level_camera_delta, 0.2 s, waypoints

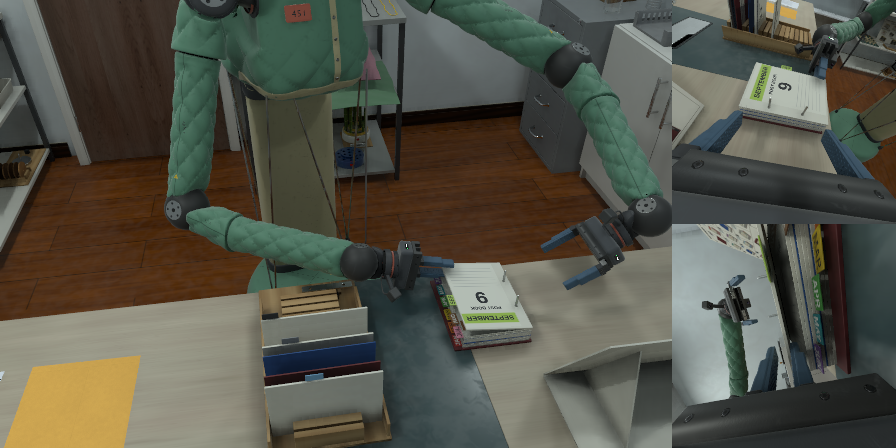R 228 945 1027, 99 15 3, -15 99 -2, 18. L 454 885 964, -84 54 -10, -12 0 99, 110. Base. Camera 1012, -2 62 79, 100 3 0

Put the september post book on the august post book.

R489500500501500500499 L500500500 B499500500
